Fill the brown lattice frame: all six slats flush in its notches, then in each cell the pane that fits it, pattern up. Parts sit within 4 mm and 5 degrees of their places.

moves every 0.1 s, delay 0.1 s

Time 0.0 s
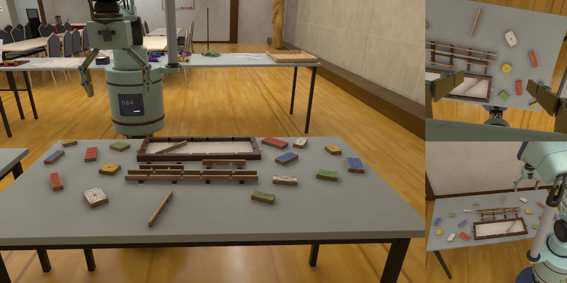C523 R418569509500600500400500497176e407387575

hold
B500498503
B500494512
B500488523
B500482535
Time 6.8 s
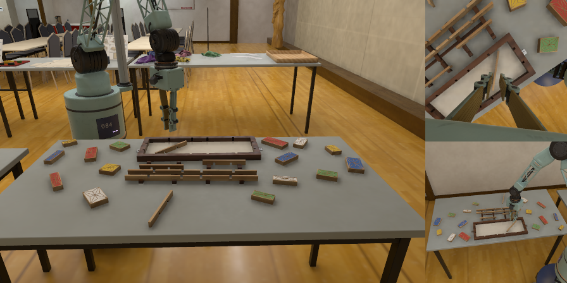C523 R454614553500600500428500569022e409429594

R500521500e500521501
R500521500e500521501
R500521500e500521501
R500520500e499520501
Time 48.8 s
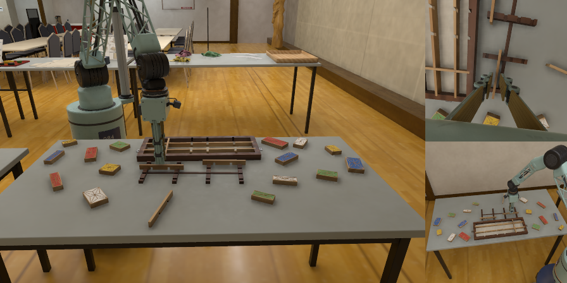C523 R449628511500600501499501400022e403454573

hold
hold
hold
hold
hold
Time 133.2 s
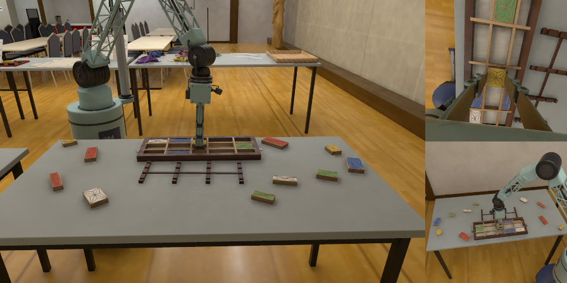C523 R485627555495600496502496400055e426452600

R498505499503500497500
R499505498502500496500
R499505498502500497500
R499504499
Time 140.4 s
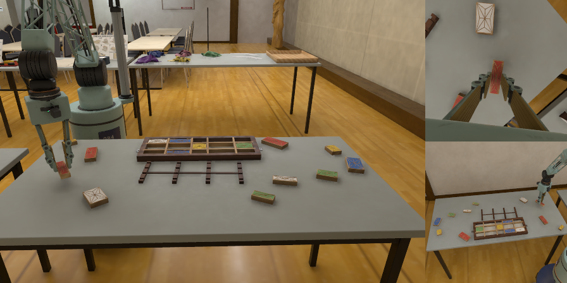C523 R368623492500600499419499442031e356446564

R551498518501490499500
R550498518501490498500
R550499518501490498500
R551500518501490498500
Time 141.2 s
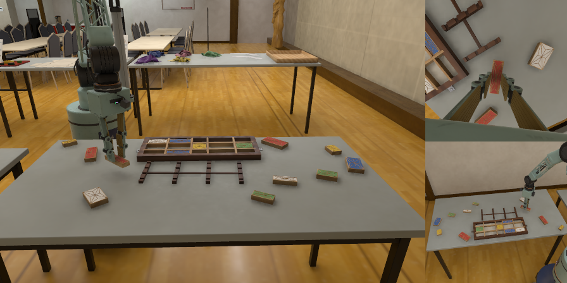C523 R412622508498600499440498420031e381445574

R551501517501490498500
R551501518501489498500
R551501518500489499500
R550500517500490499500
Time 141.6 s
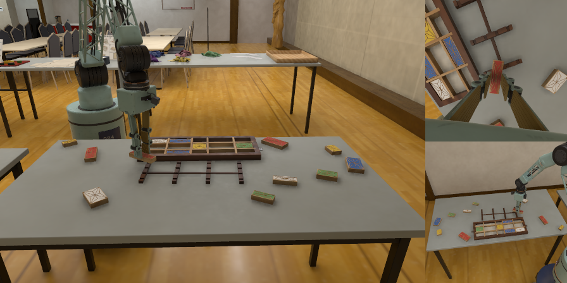C523 R437623517498600499455498411021e397447579

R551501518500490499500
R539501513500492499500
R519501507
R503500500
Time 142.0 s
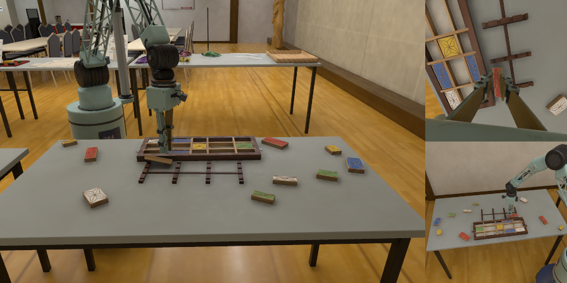C523 R456623523496600498467497406021e407450583

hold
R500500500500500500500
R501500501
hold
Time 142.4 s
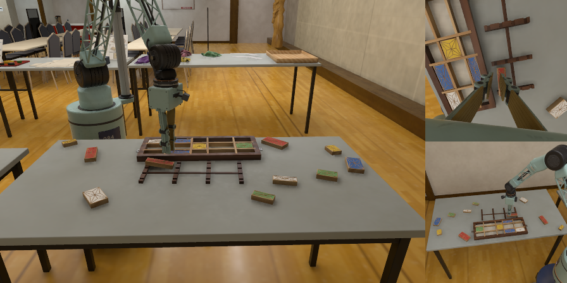C523 R456623523497600498467497406021e406450583

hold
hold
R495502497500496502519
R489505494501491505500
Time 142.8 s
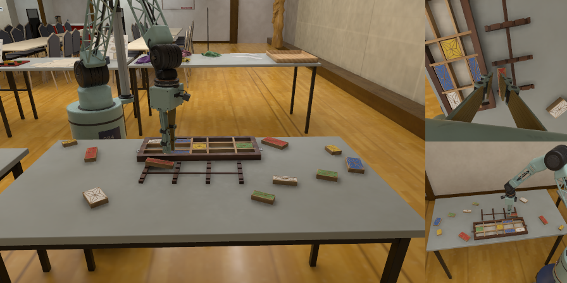C523 R456623523496600498468497405021e407450583

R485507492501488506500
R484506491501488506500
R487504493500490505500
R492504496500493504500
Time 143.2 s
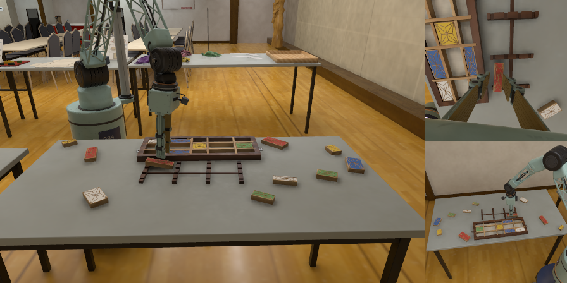C523 R449625520489599498485497401040e408452579

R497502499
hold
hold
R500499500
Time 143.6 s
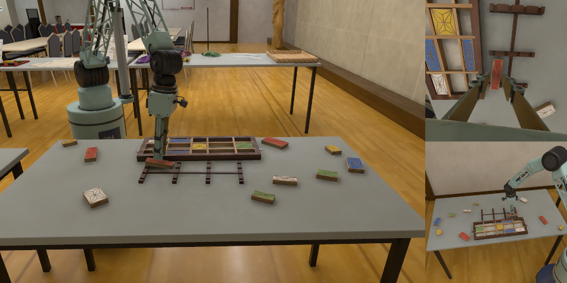C523 R448626519487599498489496401040e408453579

hold
hold
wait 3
R500501500501500500500
R500502499502500500500
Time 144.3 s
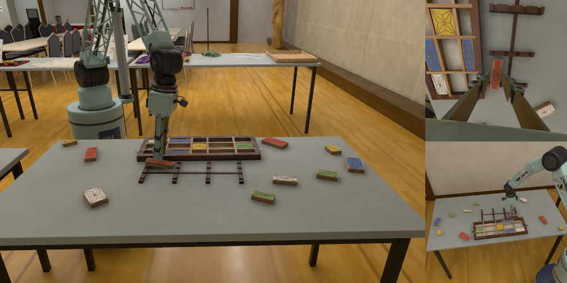C523 R448626519486599498489496401040e408453579

R500507499
R499511500
R498513500
R498511500
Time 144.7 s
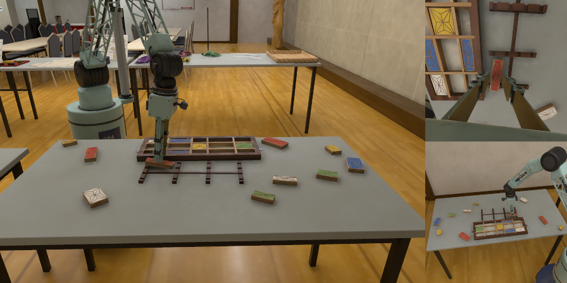C523 R448629519486599499489498401040e409455577

R499508500
R499505500
hold
hold
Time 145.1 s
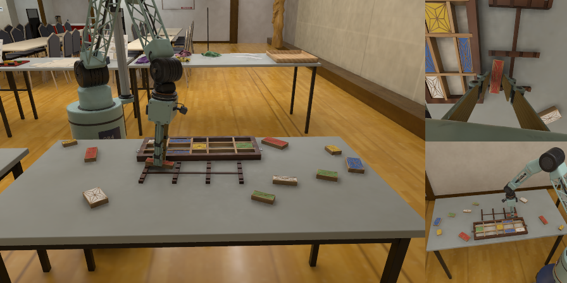C523 R447633519486599499489498401040e410457575

R500499500500500500481
R500500500
hold
hold
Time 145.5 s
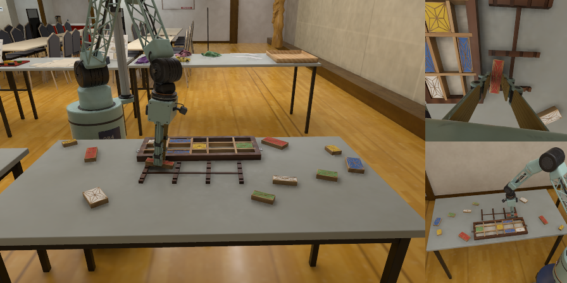C523 R447633519486599499489498401032e410457575

hold
hold
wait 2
R500493500
R500486500
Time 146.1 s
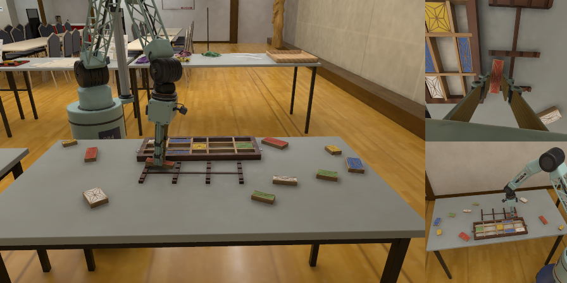C523 R447632519486599499489498401031e410456576

R500478500
R502476501500500500500
R512482505500499500500
R524493509500498499500
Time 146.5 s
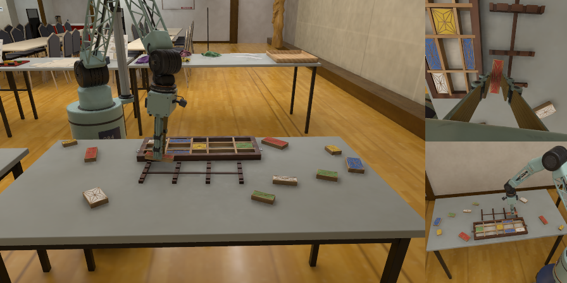C523 R448624519487599499489497401031e407452579

R537501514499498499500
R546501517499497498500
R550502519498496497500
R549503519499497496500
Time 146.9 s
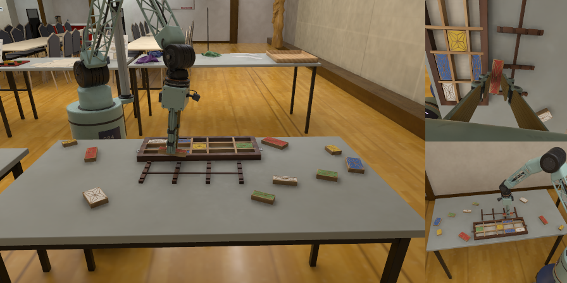C523 R465622525488599497493496400031e417454586

R550502520499497496500
R550503519499496496500
R550504519499496496500
R549504518499497495500
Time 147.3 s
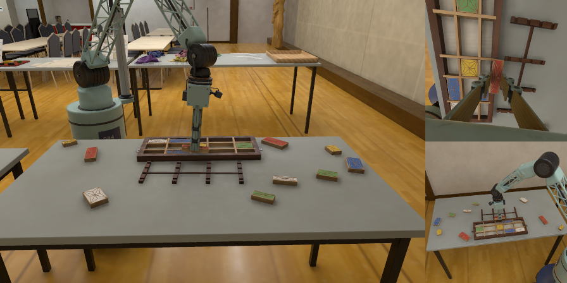C523 R487624534491599494498494400031e428458591

R544505517500497496500
R536505514500497496500
R526505509
R515503506500499497500
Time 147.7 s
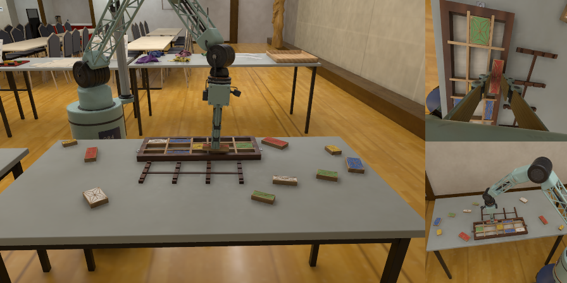C523 R505625541495600493502493400031e436463595

R507502502
R502500501
hold
hold
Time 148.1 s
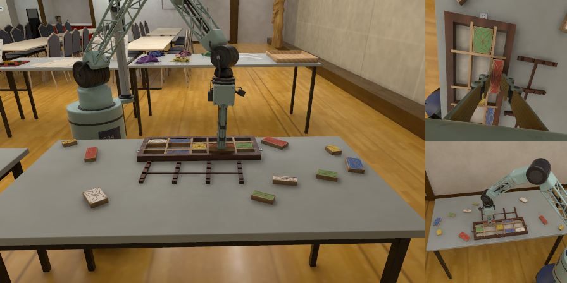C523 R508626542497600493503493400031e436463595

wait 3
R500501500
R499504499
R499505499
R500504500
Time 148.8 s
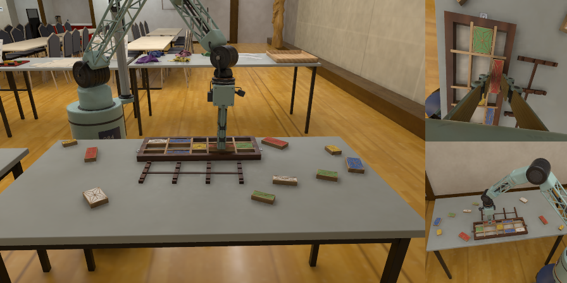C523 R507627542497600493503493400031e437463595

R502502502
R502502502501500500500
R500504500503500499500
R499505498505500498500
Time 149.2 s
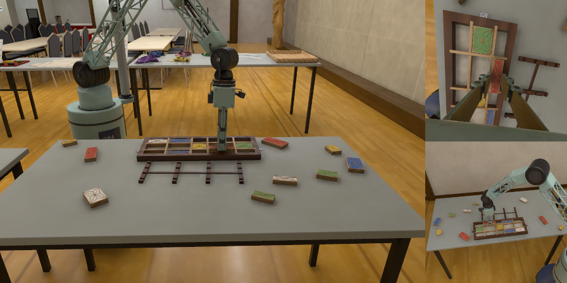C523 R508629542497600494503494400031e437464594

R499505497505500498500
R499504497504500498500
hold
R500502500
